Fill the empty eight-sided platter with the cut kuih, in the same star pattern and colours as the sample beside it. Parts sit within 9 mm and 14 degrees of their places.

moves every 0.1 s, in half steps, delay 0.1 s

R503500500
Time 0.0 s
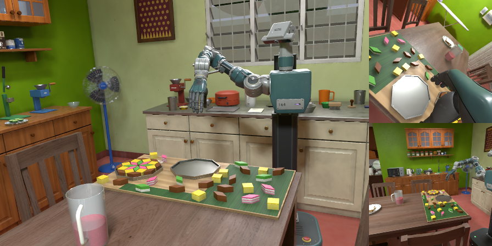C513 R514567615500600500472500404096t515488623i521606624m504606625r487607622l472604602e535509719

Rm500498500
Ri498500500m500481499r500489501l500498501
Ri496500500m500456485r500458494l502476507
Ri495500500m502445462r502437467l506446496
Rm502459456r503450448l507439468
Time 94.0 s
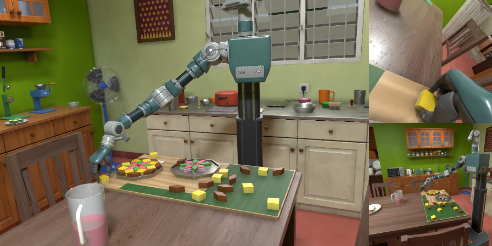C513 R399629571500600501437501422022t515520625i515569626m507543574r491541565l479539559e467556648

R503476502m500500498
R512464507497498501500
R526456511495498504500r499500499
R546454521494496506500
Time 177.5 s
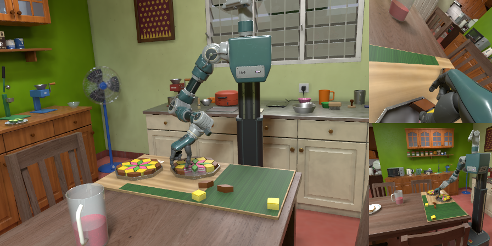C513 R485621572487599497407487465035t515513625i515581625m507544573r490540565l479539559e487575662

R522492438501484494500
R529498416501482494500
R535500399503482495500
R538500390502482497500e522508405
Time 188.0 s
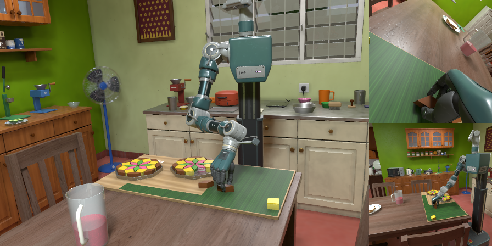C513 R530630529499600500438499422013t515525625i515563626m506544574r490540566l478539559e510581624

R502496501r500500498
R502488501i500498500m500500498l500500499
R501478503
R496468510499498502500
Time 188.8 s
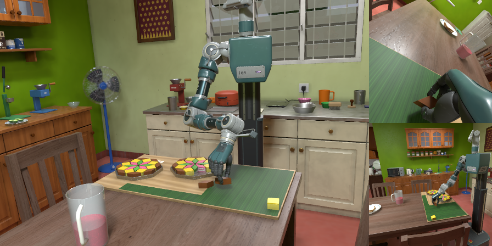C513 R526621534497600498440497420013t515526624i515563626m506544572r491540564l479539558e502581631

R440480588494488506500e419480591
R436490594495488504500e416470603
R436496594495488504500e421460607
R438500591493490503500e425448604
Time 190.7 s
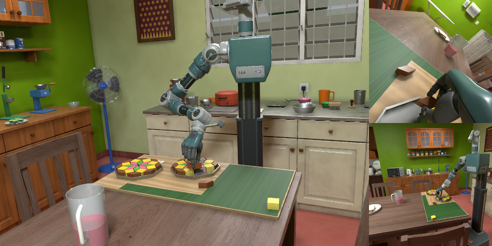C513 R501619568493599489456487411013t515526624i515562625m506544572r491540564l479539558e475564668

R500514493504502509500
R501526494
R500532496
R500532500
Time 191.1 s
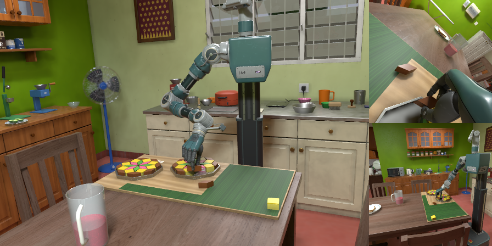C513 R501623566489599490456486411013t515526624i515562625m506544572r491540564l479539558e477566666

R500524500
R502512501
hold
hold
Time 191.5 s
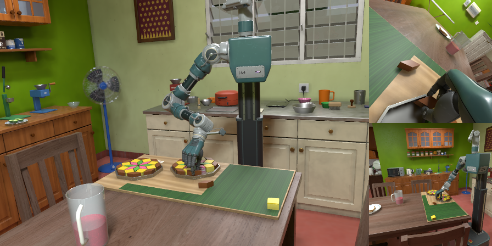C513 R501627566489599490456486411013t515526624i515562625m506544572r491540564l479539558e479568666

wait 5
R504500500t501501500i500499500
R504502500t499500500i500499500
Rt500499500i500501500
Rt500498500i500502500
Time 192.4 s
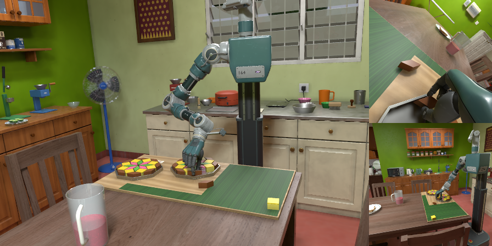C513 R501628566489599490456486411013t515525624i515563626m506544572r491540564l479539558e479568666

Rt500497500i500503500
R502494501t500497500i500504500
R502480501t500492500i500511500m500500501r500500501l500500501
R503464499t500487500i499516500m500500502r500500502
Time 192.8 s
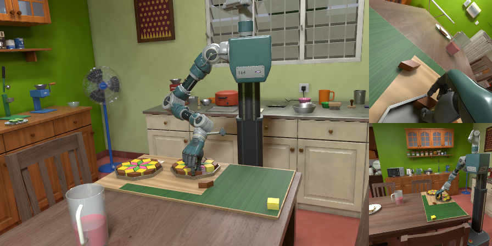C513 R501627566489599490456486411018t515522624i515566626m506544572r491540564l479539558e479568666

R509460494i499514500
R518468483503498499500t500494500l500500501e493498477
R533482466503496499500t500499500m500500501
R546492449504494498500
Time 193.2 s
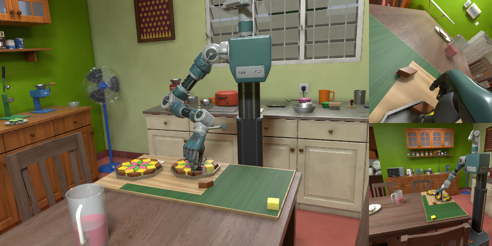C513 R504620563489599491457487411038t515510624i515582626m506544574r491540566l479539559e478568662

R563498433
R574498419502496497500
R580500413502496497500
R581498412502494497500
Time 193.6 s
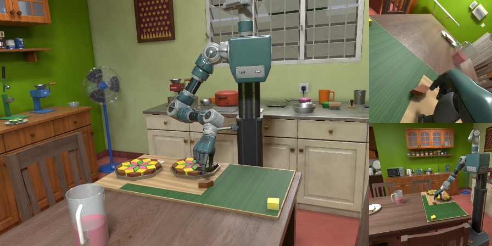C513 R516620550491599493459490409037t515511624i515582626m506544574r491540566l478539559e486575651

R580498413504494498500e561518403
R580498413e561510403
R580500413502496497500
R581500412502496497500
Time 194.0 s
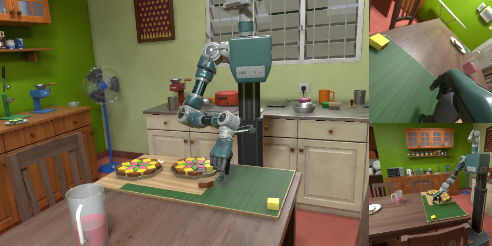C513 R533620530493600495462493408037t515511624i515582626m506544574r491540566l478539559e502580627

R581498412502494497500
R581498412502494497500
R580498413502496497500
R582500414502496497500
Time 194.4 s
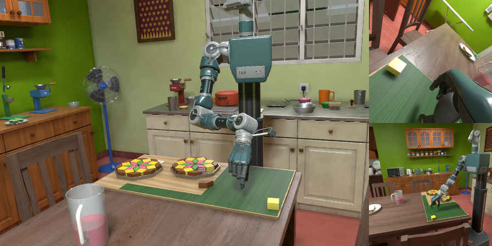C513 R549620512496600497465496406037t515511624i515582626m506544574r491540566l478539559e518576609

R580506418504494498500e570448411
R576512425504494498500e555432409
R556514441501496498500e541434424
R537512460501496498500e532450449
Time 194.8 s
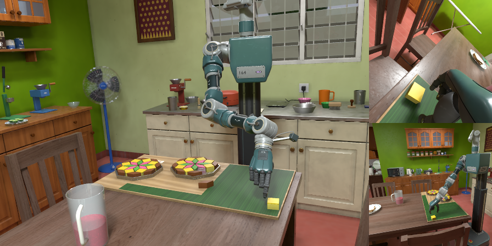C513 R563622496497600500469499405037t515511624i515582626m506544574r491540566l479539559e530565592

R519508481e517472473
hold
hold
hold
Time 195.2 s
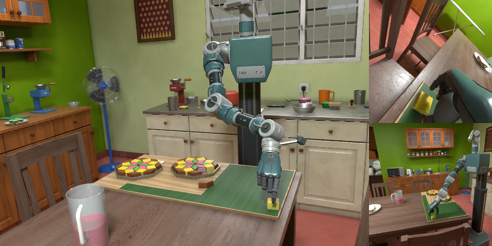C513 R566623494498600500470499405037t515511624i515582626m506544574r491540566l479539559e532561589

hold
hold
R500514500t500504500i500498500e502492497
R499528502499500497500t500506500i500496500e503490492
R499532502i500495500e503490492
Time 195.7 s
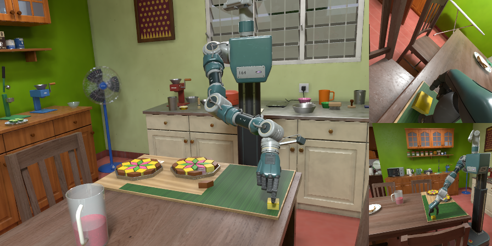C513 R565625494498600500470499405035t515513624i515581626m506544574r491540566l479539559e532561589

R499524502t500504500i500494500e504492493
R500512500t500504500i500494500e504494493
R502504501i500494499
Rt500503500i500493499
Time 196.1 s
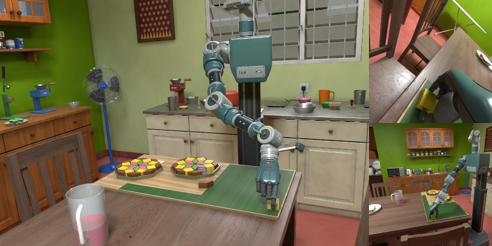C513 R565629494499600500470499405027t515518624i515575626m506544574r491540566l479539559e532560588

Rt500504500i500494500
Rt500504500
Rt500502500i500499500
R501498503m500500498r500500499l500500499
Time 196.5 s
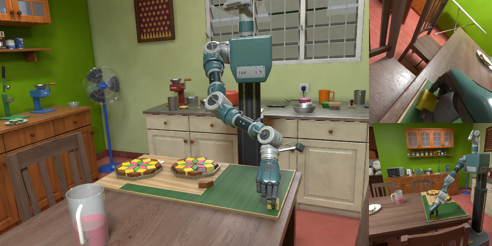C513 R565629494499600500470499405022t515520625i515570626m506544574r491540566l479539559e532560588

R501494503r500500498l500500498
R502488501t500504499i500496499m500500497e491488492
R501478503500498500500r499501498e481484488
R496466507503490499500e460484492
R488458519506480499500t500503500e443492500
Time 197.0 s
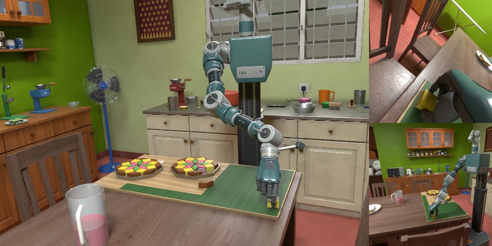C513 R565627493499600500470499405021t515521624i515570625m506544571r490540564l478539558e530558587

R477454533507470500500i501497500l501500499e420496511
R466458550508464498500e405498523
R453466567508462498500e397502537
R446476579510462499500e398506550
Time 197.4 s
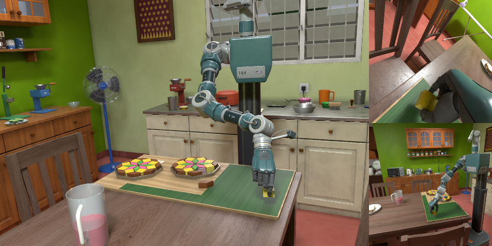C513 R560619501499600505491505401020t515521624i515570626m506544571r490541563l479539557e510558591

R441488586510462499500
R442494584512460500500
R442498584511460502500
R444500585511462502500
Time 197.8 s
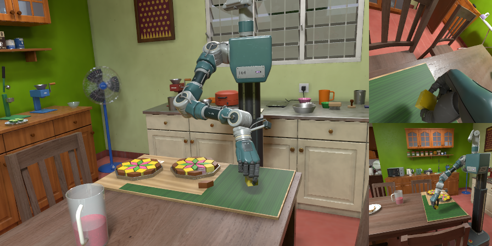C513 R549616516497599510514510401020t515522624i515569626m506544571r490541563l479539557e495558600

R443502587511462502500
R444500585510462504500
R444500585510460504500
R444500585510462504500
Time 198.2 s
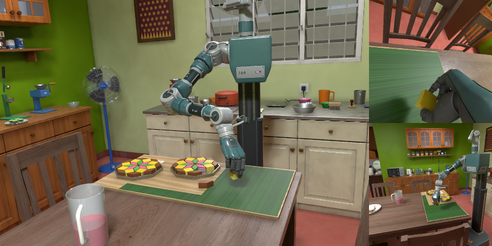C513 R538616533492598515539517409020t515522624i515569626m506544571r490541563l479539557e480554611

R444500585508462505500
R446500586510462506500
R444500585509462508500
R445500584507462507500e455458552
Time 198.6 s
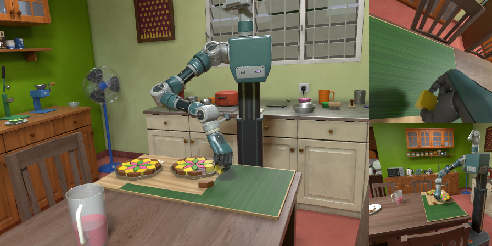C513 R526616550484597518560524424020t515522624i515569626m506544571r490541563l479539557e468548622

R446500582507462507500
R452500576507462507500
R465504560506462509500
R476510542505464508500
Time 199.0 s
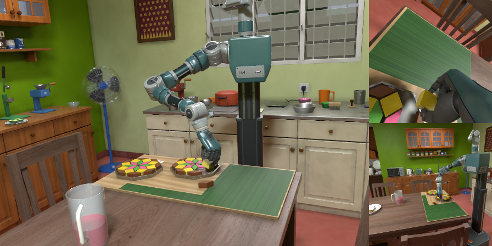C513 R513617568474595517578532446020t515522624i515569626m506544571r490541563l479539557e459539634

R490508520504476505500
hold
R502498501t501502499
hold
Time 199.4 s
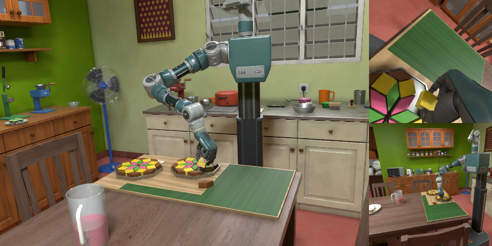C513 R511618571469594515584535458020t515522624i515569626m506544571r490541563l479539557e459539634

hold
R500506504
R497514505499502502500
R493526507
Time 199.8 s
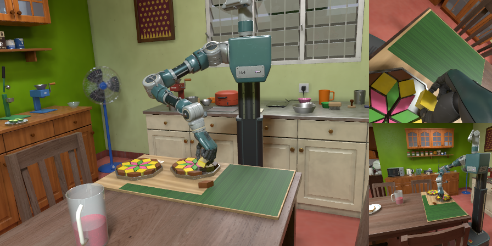C513 R511618571469594515584535458020t516522624i515569626m506544571r490541563l479539557e459539634

R491532506
R493532507
R494524506
R498512503
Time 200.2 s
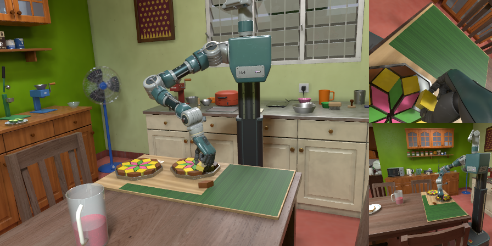C513 R508624573468594515583535457020t516522624i515569626m506544571r490541563l479539557e459540635

hold
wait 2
R502500501t500501500i500498500
R502502501t500499500i500499500
Ri500501500
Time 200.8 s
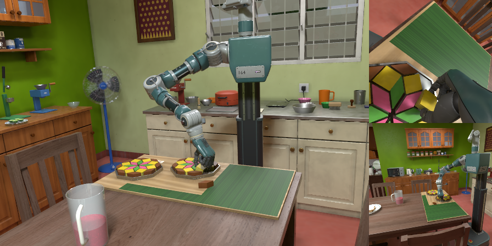C513 R508626573468594515583535457020t516522624i515569626m506544571r490541563l479539557e460541636

R503502502t500498500i500502500
R503500502t500498500i500503500
R502494501t500496500i500505500
R502478501t500497500i500505499m500500502r500500502l500500502
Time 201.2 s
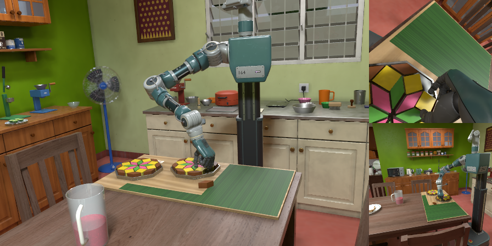C513 R508626573468594515583535457023t515520624i515572626m506544571r490541563l479539557e460541635

R500466500t500499501i500503500m500500503
R501468494498506496500
R502480482495514490500r500500501l500500501
R503492464492522486500m500500501r500499501
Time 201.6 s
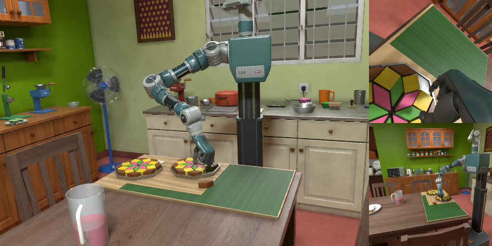C513 R508621572469594515583534456028t515517625i515576626m506544573r490541565l478539559e459539636

R503498446489526484500
R507498424487530483500
R507500410485530483500e515516469
R506504407485530483500
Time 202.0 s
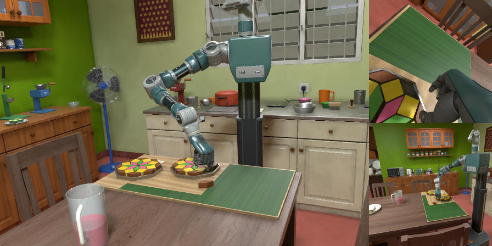C513 R509621562482598513577522441027t515518625i515576626m506544574r490540566l478539559e460541635

R506510414483528485500
R507514436483530485500
R503514457484528488500
R500508481488518493500
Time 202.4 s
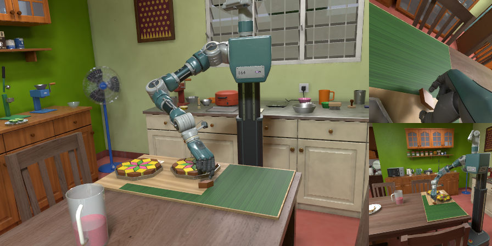C513 R510623544496600504563505423027t515518625i515576626m506544574r490540566l478539559e464546630

R503502495
hold
R504498500500500500500
hold
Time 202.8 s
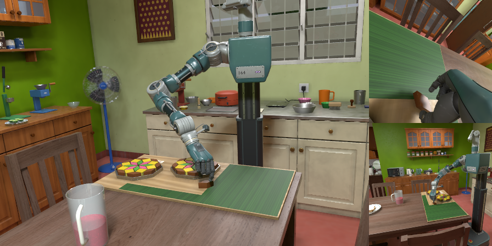C513 R510624542498600500559501419027t515518625i515576626m506544574r490540566l478539559e464547630

hold
R502512501t500506500i500494500
R502522501
R502528501500498500500t500506500i500494500
